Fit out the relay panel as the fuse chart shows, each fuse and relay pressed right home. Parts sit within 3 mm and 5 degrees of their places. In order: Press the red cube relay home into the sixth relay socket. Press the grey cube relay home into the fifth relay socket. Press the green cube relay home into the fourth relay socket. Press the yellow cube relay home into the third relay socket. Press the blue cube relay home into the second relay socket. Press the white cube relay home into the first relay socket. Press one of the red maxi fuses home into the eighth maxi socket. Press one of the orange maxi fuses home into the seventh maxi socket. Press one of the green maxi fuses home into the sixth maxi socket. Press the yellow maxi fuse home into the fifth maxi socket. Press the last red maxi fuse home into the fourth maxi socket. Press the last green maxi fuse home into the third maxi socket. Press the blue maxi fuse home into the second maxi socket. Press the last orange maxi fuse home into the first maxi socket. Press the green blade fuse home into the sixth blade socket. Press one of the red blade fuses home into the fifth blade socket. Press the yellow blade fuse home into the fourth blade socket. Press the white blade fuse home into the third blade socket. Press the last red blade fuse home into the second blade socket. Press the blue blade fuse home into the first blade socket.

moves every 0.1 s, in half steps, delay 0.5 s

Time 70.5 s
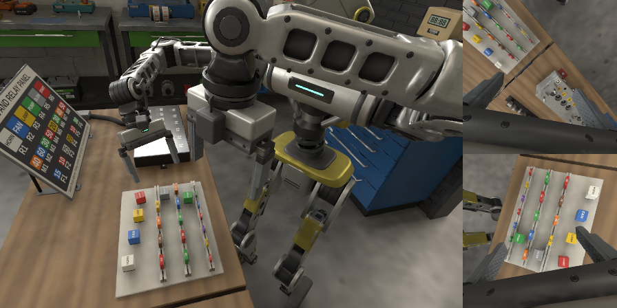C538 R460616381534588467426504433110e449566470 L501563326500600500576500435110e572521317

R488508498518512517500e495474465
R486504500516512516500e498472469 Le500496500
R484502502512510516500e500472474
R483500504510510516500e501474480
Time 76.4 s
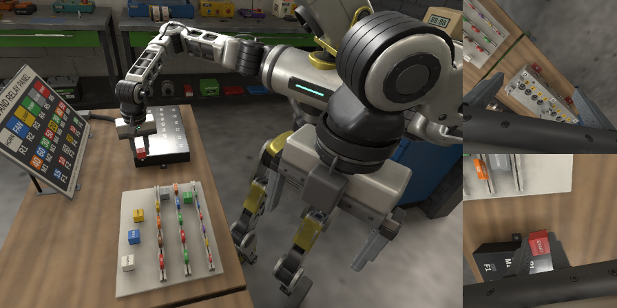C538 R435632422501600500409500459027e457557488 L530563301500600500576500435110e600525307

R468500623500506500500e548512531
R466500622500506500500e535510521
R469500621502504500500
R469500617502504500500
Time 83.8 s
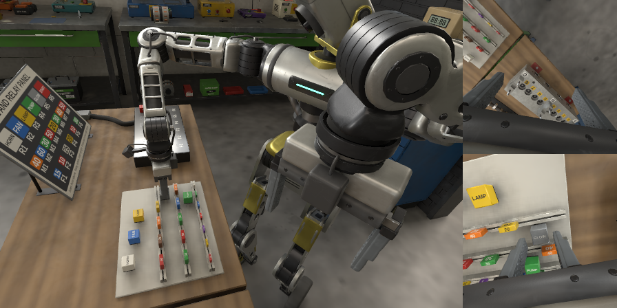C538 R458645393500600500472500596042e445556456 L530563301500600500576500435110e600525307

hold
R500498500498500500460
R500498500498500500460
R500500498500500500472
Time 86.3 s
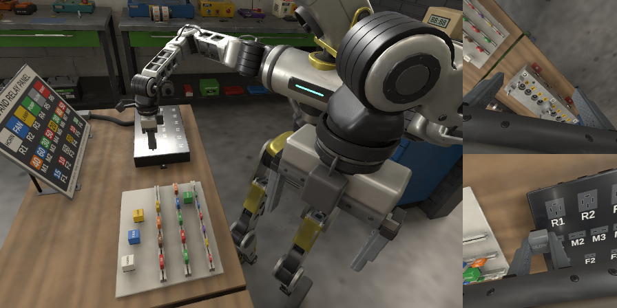C538 R439634439501600499474501597027e467561501 L530563301500600500576500435110e600525307

R452502608e515500508
R458504597e506500503
R465508578e496502497
R473512559
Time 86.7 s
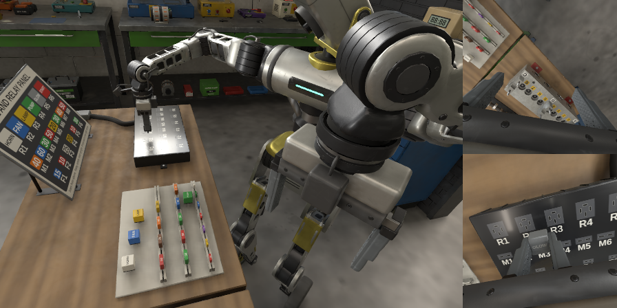C538 R427635467501600500474501597027e481565511 L530563301500600500576500435110e600525307

R483514534500498502500
R492514515
R497510504
hold
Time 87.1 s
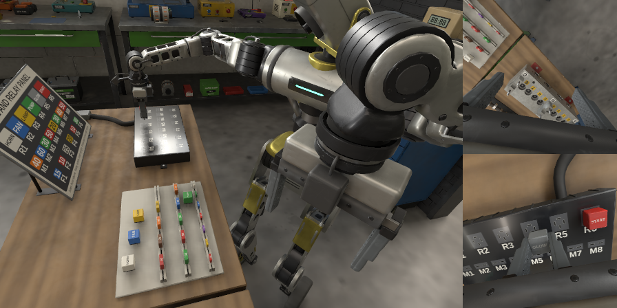C538 R418635490501600500474501596027e485566513 L530563301500600500576500435110e600525307

hold
hold
R498502500
R498506500
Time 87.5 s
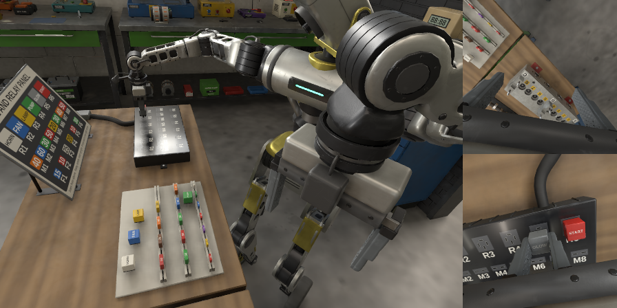C538 R415639497500600499473501596027e483566512 L530563301500600500576500435110e600525307

R500510500
R500512500
R500514500
R500518500502500500500
R500522500
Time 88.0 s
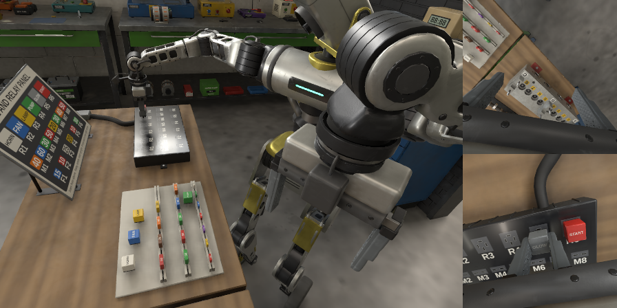C538 R415639497500600500473500596027e483566512 L530563301500600500576500435110e600525307

R500524500
hold
hold
R500510500
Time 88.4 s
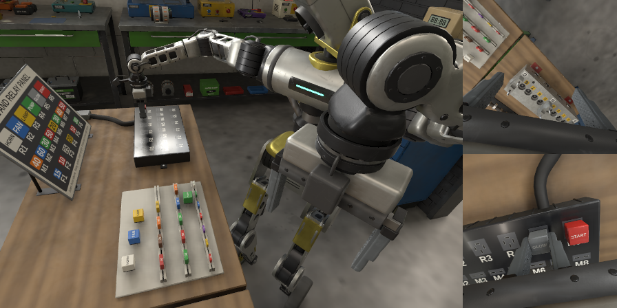C538 R415641497500600500473500596027e482566512 L530563301500600500576500435110e600525307

R500504500
hold
R500502500
hold
hold
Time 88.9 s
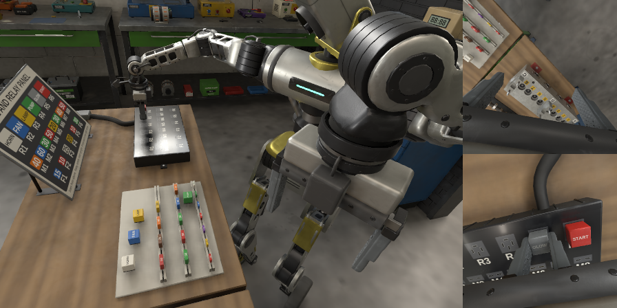C538 R415643497500600500473499596027e482566511 L530563301500600500576500435110e600525307

R498502500500500500515
hold
R500500500
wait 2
R500496500
R500484500
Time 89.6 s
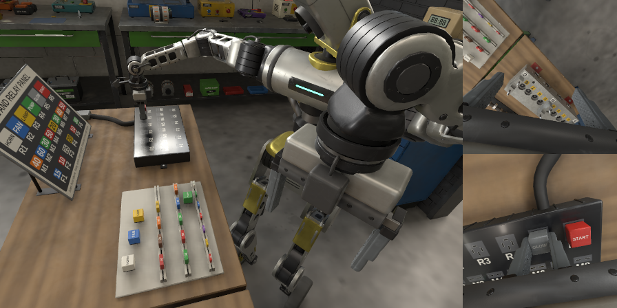C538 R415643497500600500473500596027e482566511 L530563301500600500576500435110e600525307

R500470500e506504503
R503446494e511504506
R511428481
R532446446500502498500
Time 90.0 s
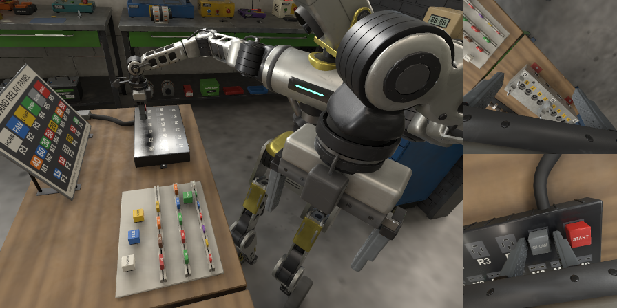C538 R415643497500600500473500596042e482566511 L530563301500600500576500435110e600525307

R551474410500504498500e515498508
R561490396e511504506
R564496392498502500500e502504500
R564500390498504500500e492498497
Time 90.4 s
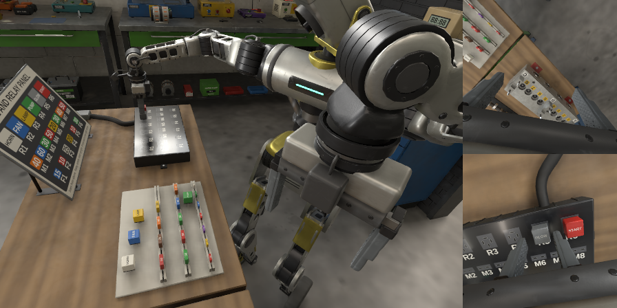C538 R415633495500600500473500596042e484566512 L530563301500600500576500435110e600525307

R564502390e477496489
R566502390500504498500e462492481
R564500388e449488473
R564502388498502498500e440484465
